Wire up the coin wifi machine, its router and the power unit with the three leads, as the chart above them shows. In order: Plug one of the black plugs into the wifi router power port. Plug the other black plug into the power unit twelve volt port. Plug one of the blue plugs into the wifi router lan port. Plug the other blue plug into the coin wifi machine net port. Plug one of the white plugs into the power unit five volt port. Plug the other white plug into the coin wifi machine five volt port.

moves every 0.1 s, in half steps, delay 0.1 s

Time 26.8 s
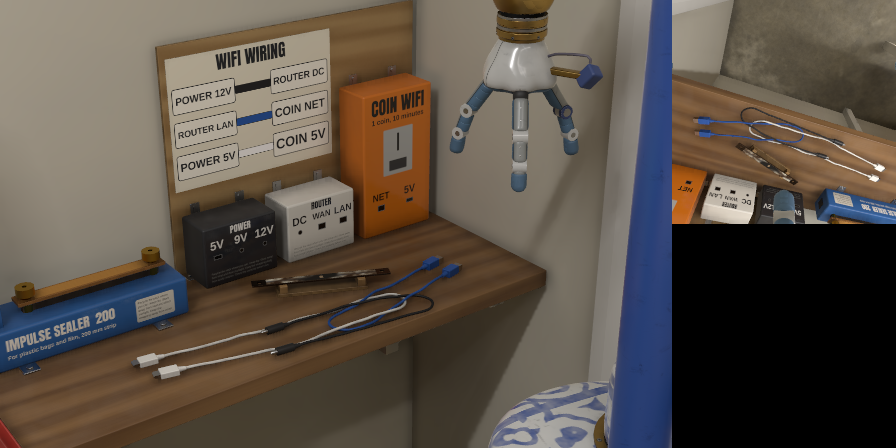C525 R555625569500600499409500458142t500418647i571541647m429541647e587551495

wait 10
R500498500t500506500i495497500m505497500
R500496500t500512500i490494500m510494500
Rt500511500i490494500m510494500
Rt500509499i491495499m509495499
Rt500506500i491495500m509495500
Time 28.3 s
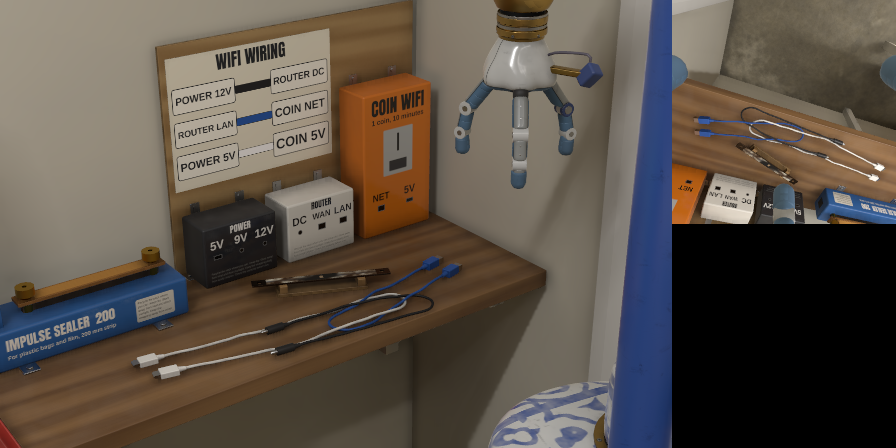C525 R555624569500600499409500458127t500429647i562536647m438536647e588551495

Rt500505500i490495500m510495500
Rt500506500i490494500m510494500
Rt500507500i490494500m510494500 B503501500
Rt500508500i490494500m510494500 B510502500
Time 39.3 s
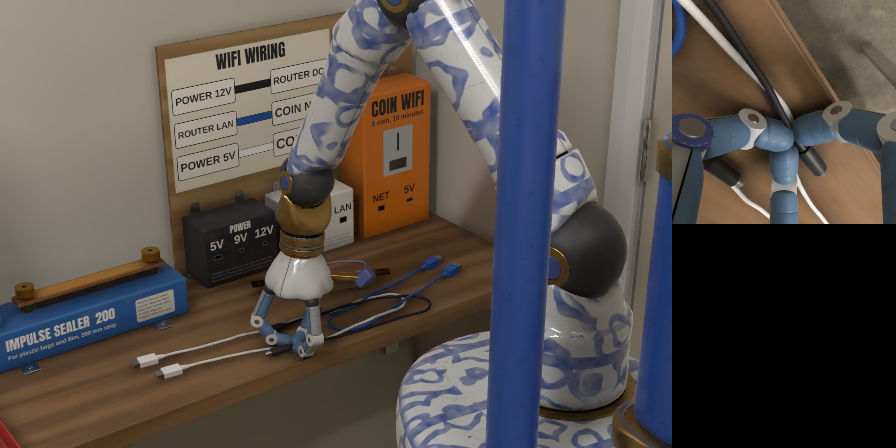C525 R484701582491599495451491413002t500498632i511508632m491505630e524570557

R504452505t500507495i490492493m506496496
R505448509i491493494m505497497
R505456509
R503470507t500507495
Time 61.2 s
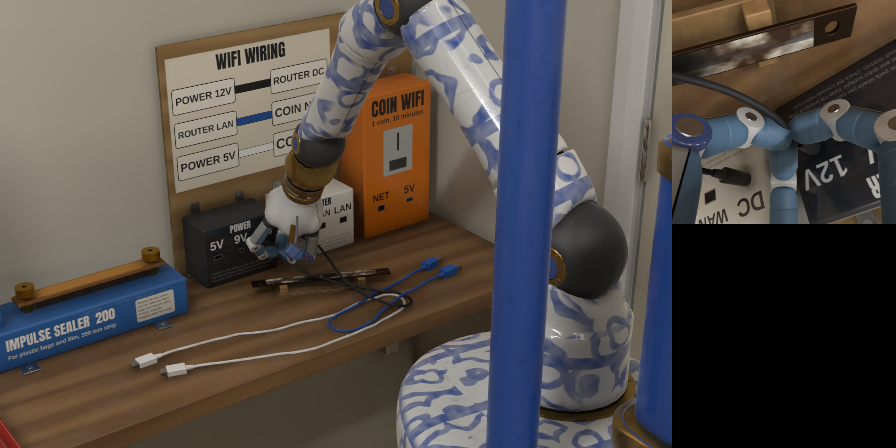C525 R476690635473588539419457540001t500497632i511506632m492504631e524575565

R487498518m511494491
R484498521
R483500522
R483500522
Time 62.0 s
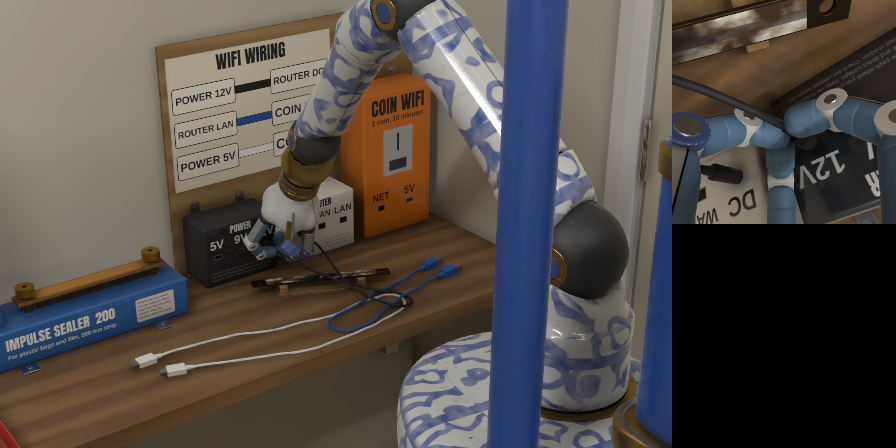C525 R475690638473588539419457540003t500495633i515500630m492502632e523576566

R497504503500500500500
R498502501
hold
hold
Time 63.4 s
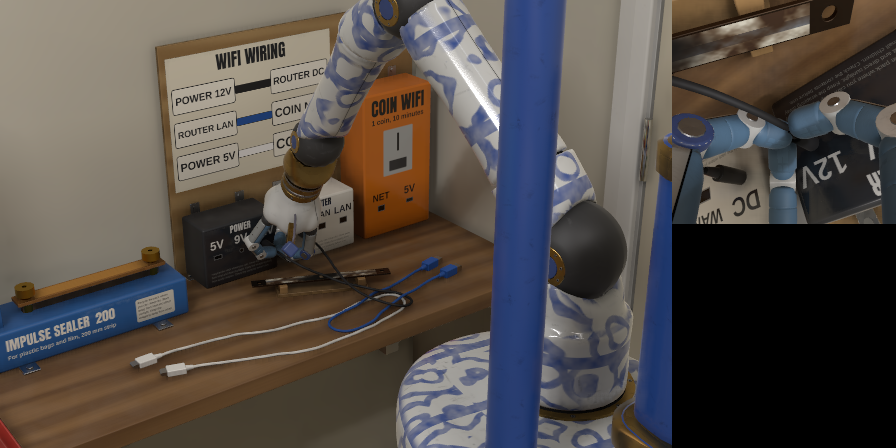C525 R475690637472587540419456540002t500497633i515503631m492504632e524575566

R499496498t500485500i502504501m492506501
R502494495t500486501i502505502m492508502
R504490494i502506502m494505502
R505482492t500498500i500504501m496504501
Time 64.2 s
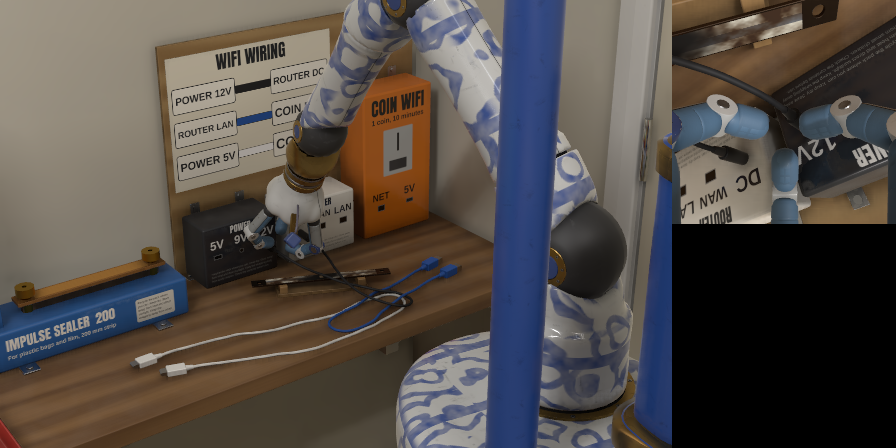C525 R477684634472587540419456540023t500481633i516510633m483511633e526571562

Rm501499500
hold
hold
R512486493t500496500i503502500m497502500
R528472483499504498500m496502500
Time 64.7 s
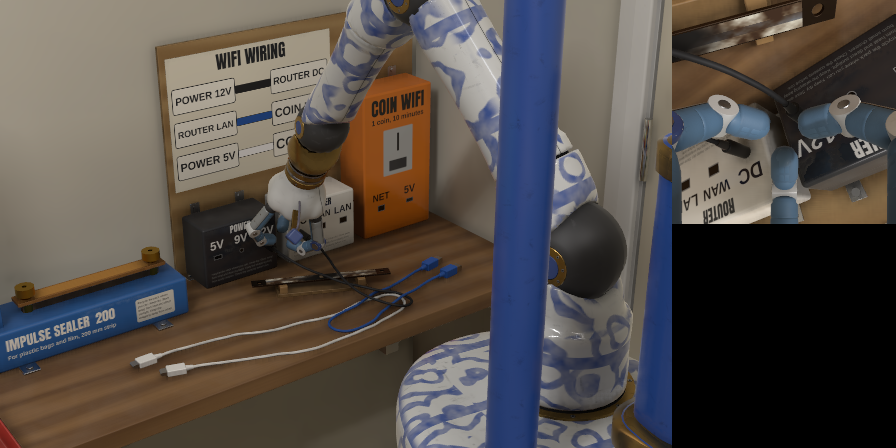C525 R477683634472587540419456540021t500482633i516509633m484510633e526570561

R549458471495518498500
R564452465490534495500
R578452468485550493500
R586456478483560494500
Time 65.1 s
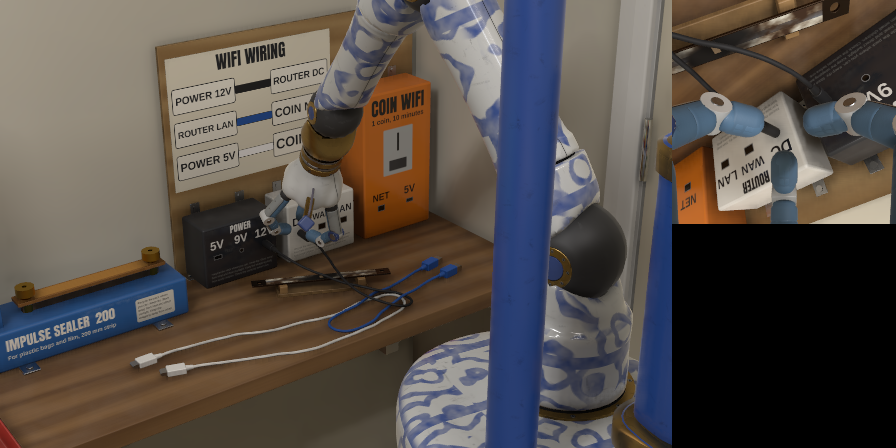C525 R486676628478589540424459550029t500478633i519511633m480511633e529564551

R593468497481564494500
R599478518479564495500
R601490536478564498500
R603500546478564500500
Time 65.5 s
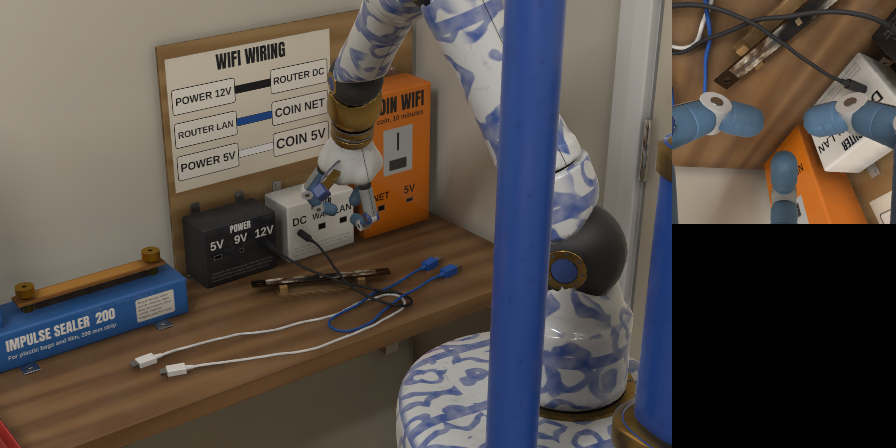C525 R505668627497594533452470582029t500478633i519511633m480512633e529561544

R602514549479562501500
R595526547482560503500
R579542539484554504500
R560552529486544503500
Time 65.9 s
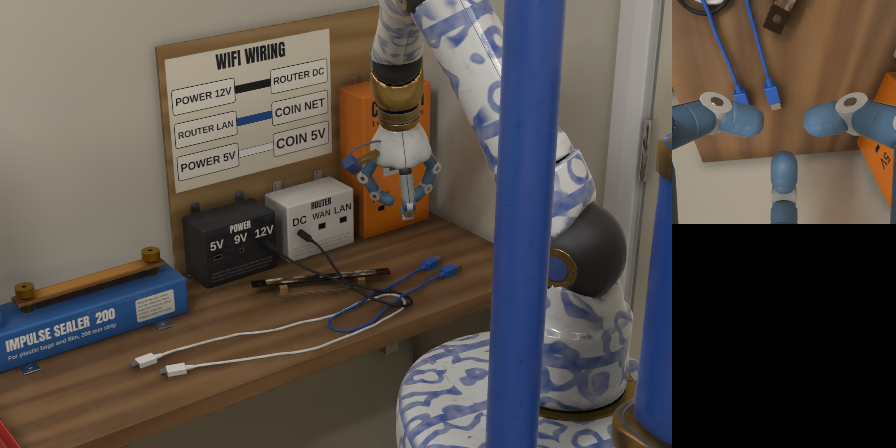C525 R526671635507598517493483598029t500478633i519511633m480512633e528567555

R539546519491530504500
R524530512496518501500e492524529
R512514504498510501500e492512512
hold
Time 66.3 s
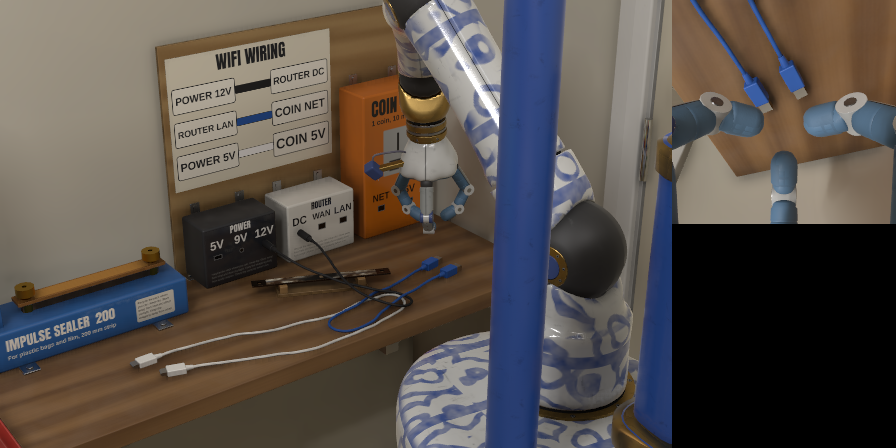C525 R536680640507599508518491598029t500478633i519511633m480512633e526574566

hold
hold
R496512500
R492526497
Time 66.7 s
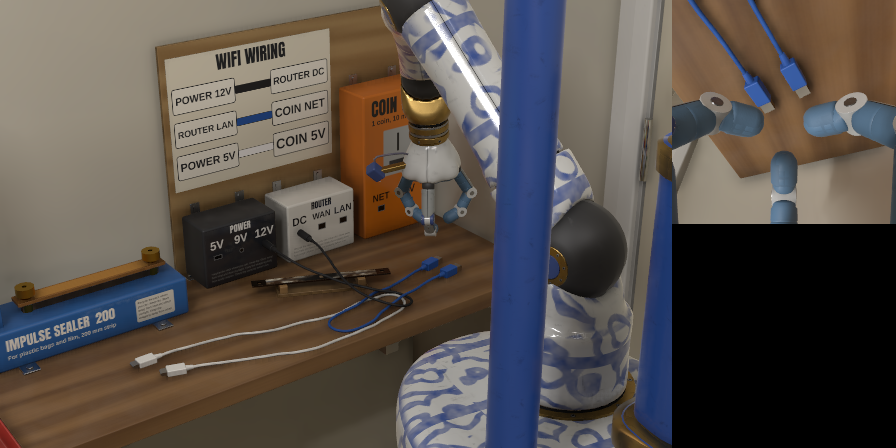C525 R536681640507599508519491598029t500478633i519511633m480512633e525574566

R488544492501502502500
R488556490
R491558493
R494554496
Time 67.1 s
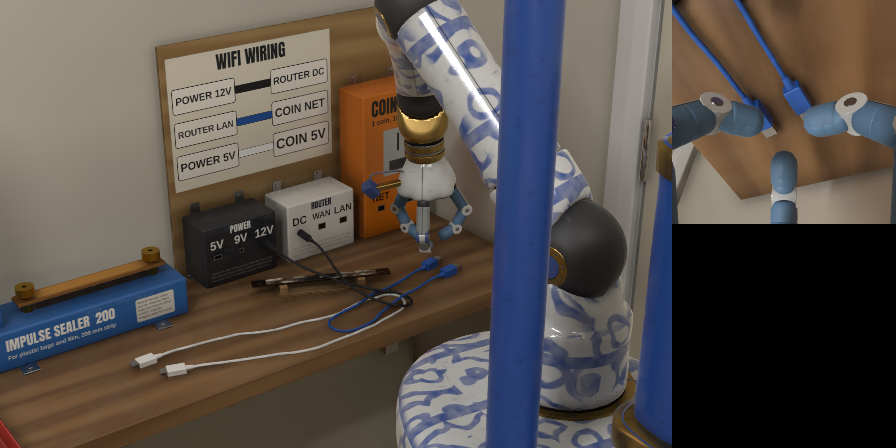C525 R534689638507599508520491597029t500478633i519511633m480512633e524577569

R497540499
R500526500502502499500
R500512500
hold
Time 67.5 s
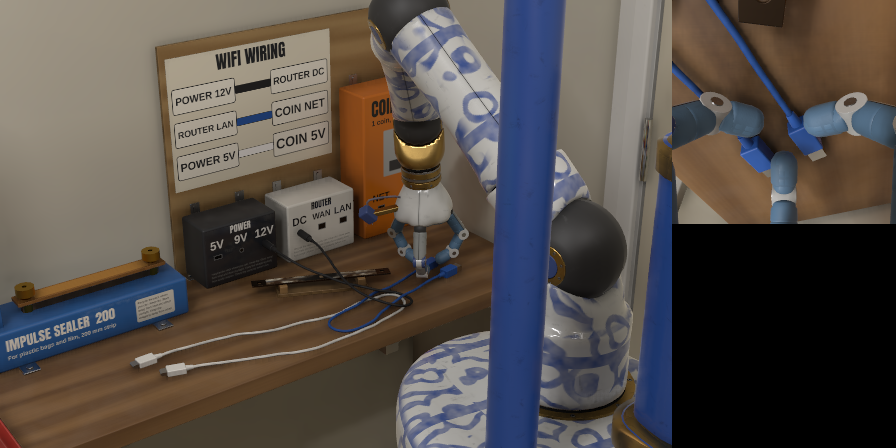C525 R533698638507599508521491597029t500478633i519511633m480512633e522581572

hold
hold
R499500498
R499506498498500501500
R499510498
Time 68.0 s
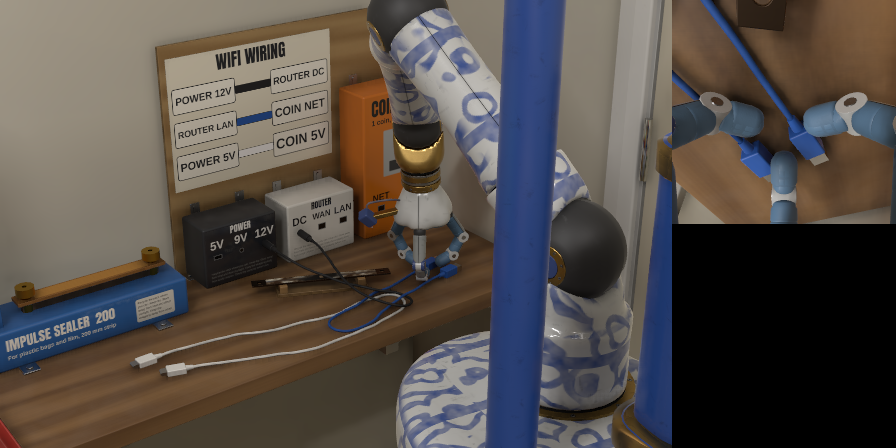C525 R533699638507599508521490597029t500478633i519511633m480512633e522582572

R500510500
R500508500
R500510500
R500500500
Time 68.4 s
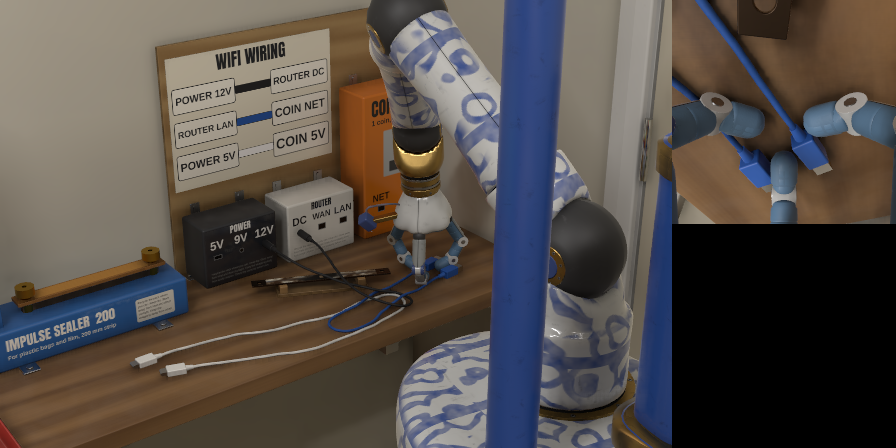C525 R533700637507599507521491597029t500478632i519511633m480512633e522583573

hold
R501498502t500498502
hold
hold
hold
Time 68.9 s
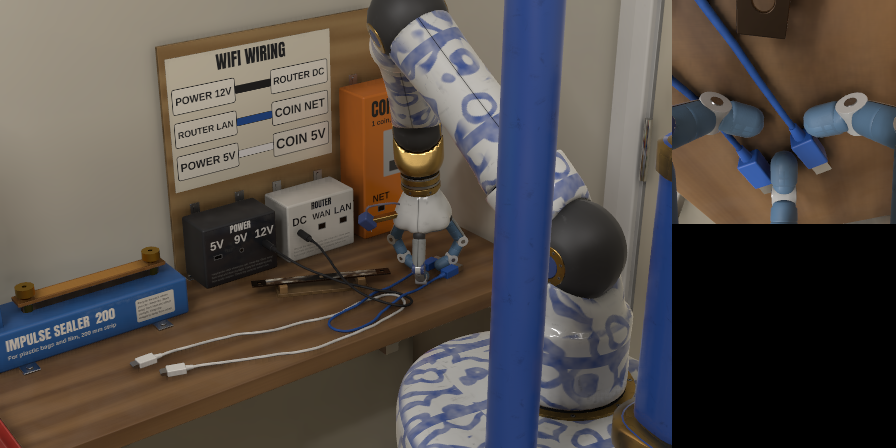C525 R533700638507599507521491597029t500477633i519511633m480512633e522583573

R500502500t500503500i497499500m502498500
Rt500505500i495497500m504497500
R498504501t500505500m504497500
Rt500504500i495497500m505498500
Rt500503501i495497500m505498500
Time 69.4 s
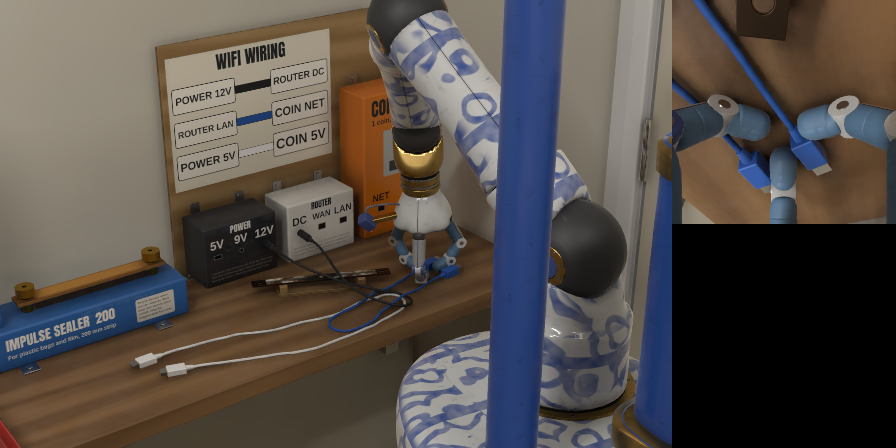C525 R533700638507599507521491597020t500482632i515509633m484509633e522583573

Rt500503501i495497500m505498500
R500504500t500503501i499500500m500500499
Rt500504500m500500499
Rt500504500
Rt500504501
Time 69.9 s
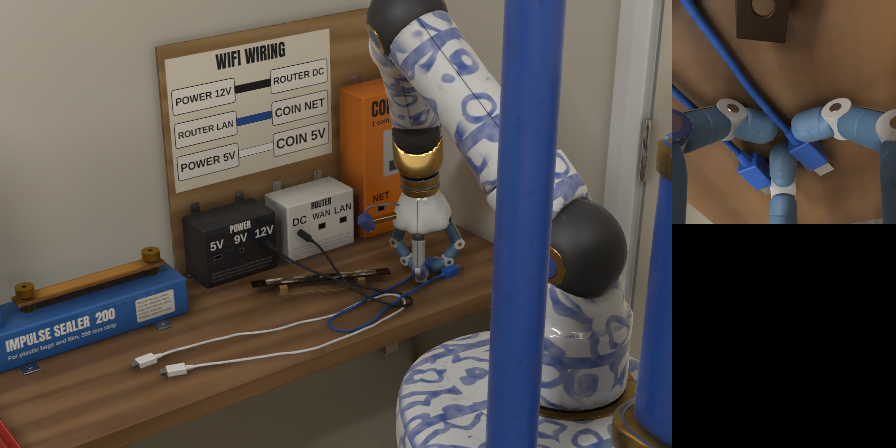C525 R533700637507599507521491597014t500487632i512507633m485508633e522583573

Rt500504501
Rt500504501
Rt500504501
Rt500504500
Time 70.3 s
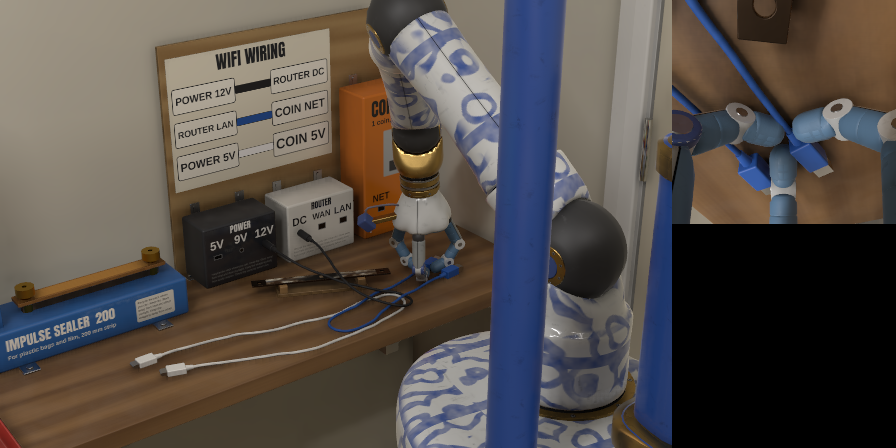C525 R533701637507599507521491597011t500492632i513508633m485508633e522583573

Rt500505500
Rt500505500i500499500
Rt500505500
Rt500502498i497497498m504498498
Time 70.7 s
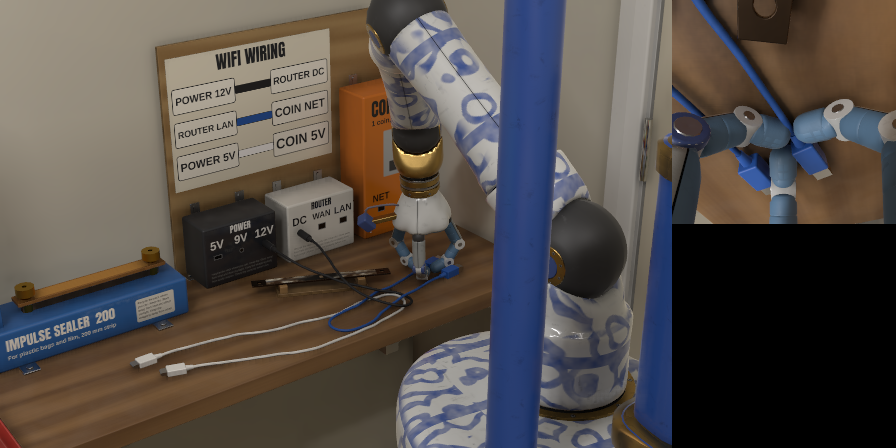C525 R533700637507599508521491597008t500496633i513509633m485508633e522583573

Rt500505495i491493494m509495494
Rt500508493i486491490m514493491
Rt500509493i486491490m513494491
Rt500506496i491493494m506497497
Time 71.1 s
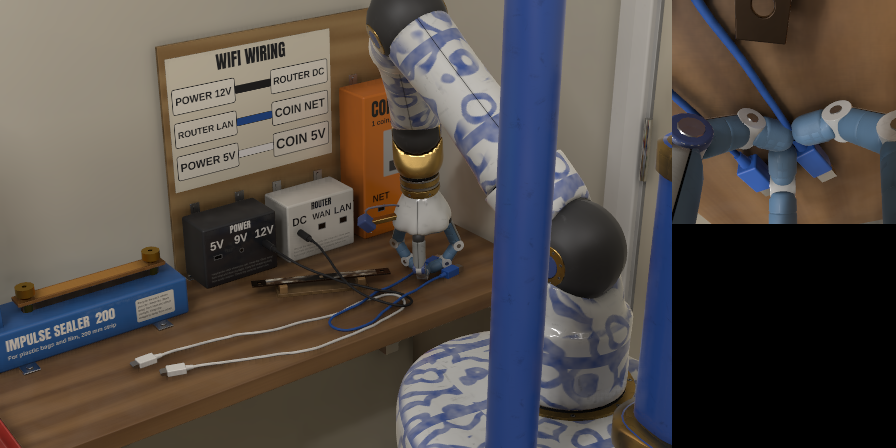C525 R533701638507599508521491597002t500498631i511508632m490505630e522583573

hold
hold
R500488500
R497466499
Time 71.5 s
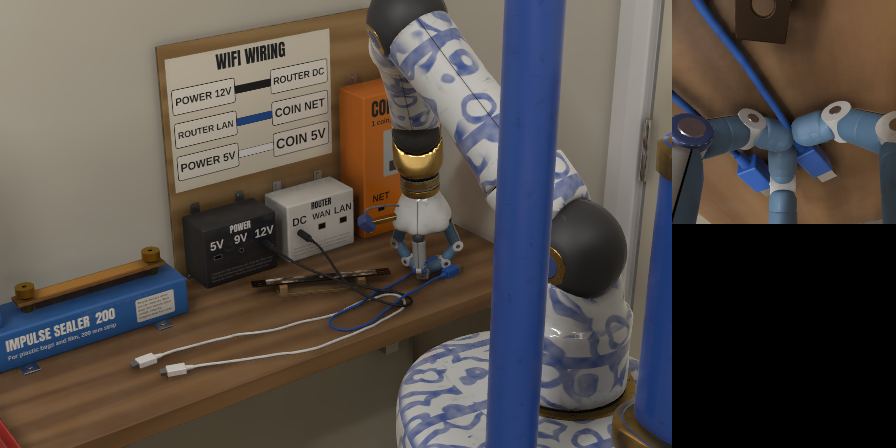C525 R533701638507599508521491597001t500498631i511508632m490505630e522583573

R494446496503488501500
R491436493505468502500m506497496
R485432493506450504500
R476434494508440505500t500507495i490493493m507497495
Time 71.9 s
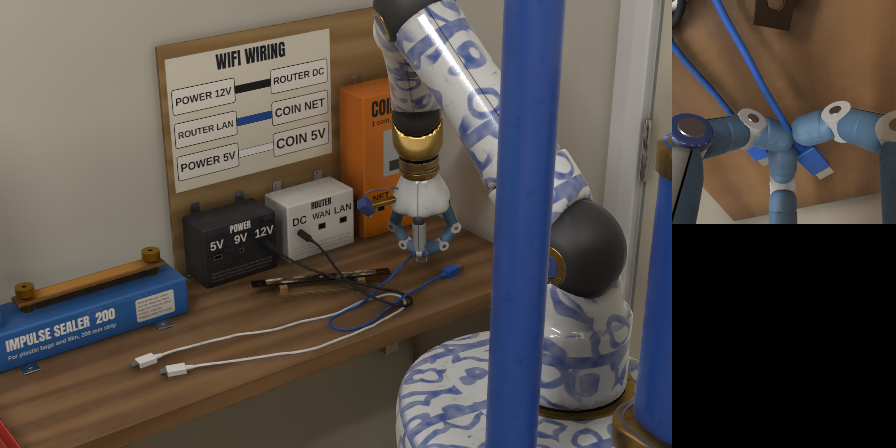C525 R532691637505599510511489599001t500498632i511508632m490505630e525576568

R473444495507436508500i489492492m508496495
R468452499507434508500t500509494i487491491m509496494
R468474506505434509500t500509493i487491490m510495493
R468498512505434509500
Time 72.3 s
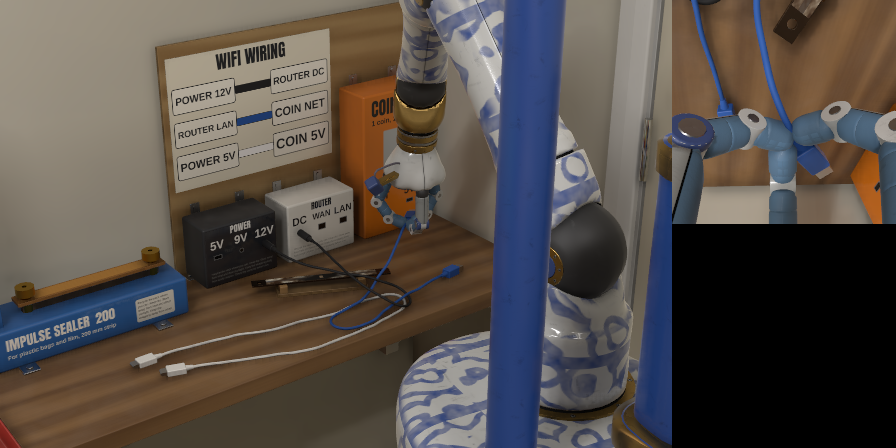C525 R526679636494599516468483593001t500498632i510508632m491505630e535567562

R469524520504436509500t500509493
R468542527504436511500e520532559
R466550534502442510500
R465550539503454507500i487490490
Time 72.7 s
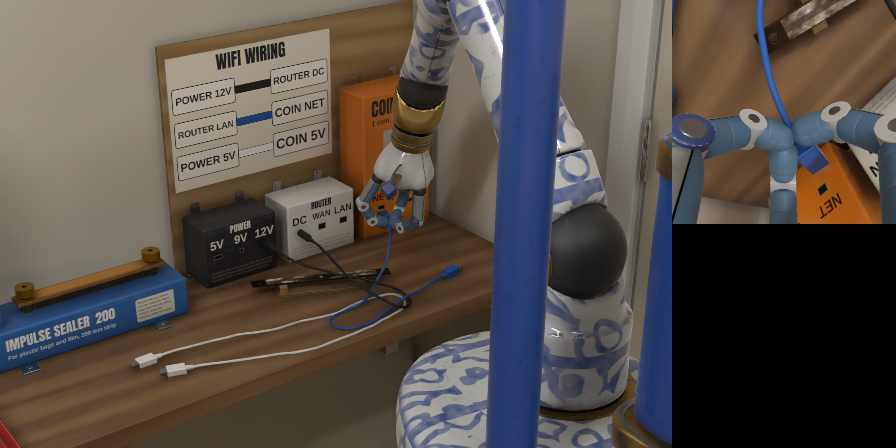C525 R519683640481597513431477569001t500498632i510508632m491505630e541569570

R470540539502470506500
R477526530501484504500
R486514518
R495506508t500506496i491493493m506497496
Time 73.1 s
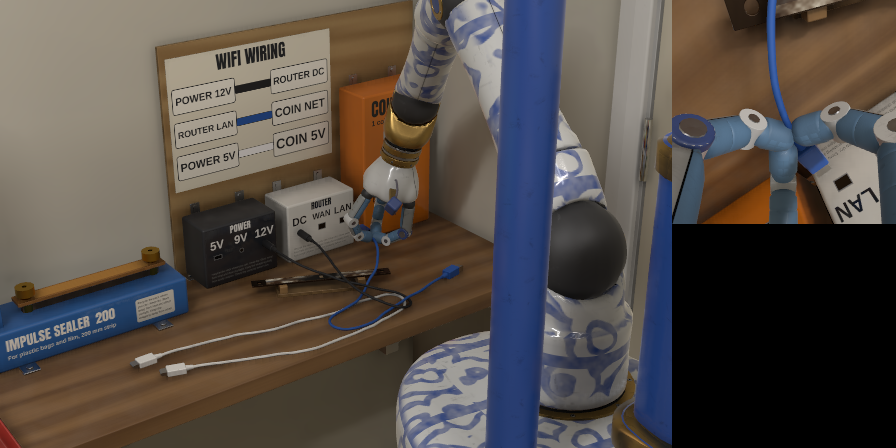C525 R512691647474596508417474550000t500498632i510508632m491505630e541578581

hold
hold
R500498500501500502500t500507495
R496496506500498504500
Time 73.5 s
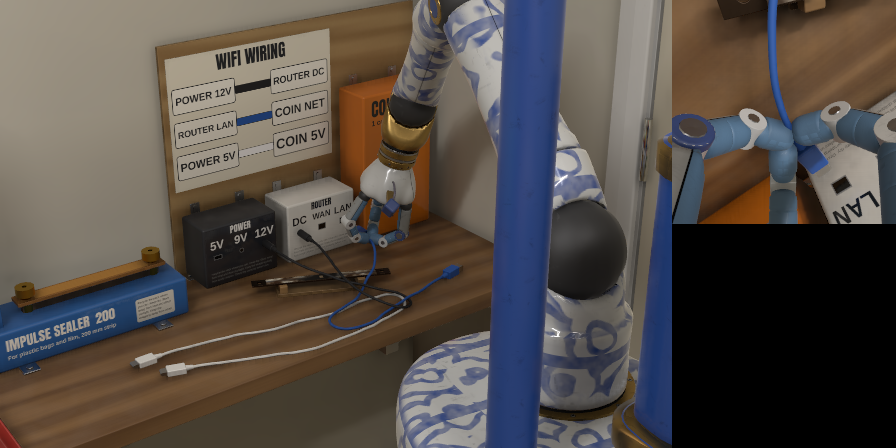C525 R512692649474596508417473549001t500498632i510508632m491505631e541579581

R494492513499494509500
R491492516500492511500
R490492514499492509500
R490496512500496506500
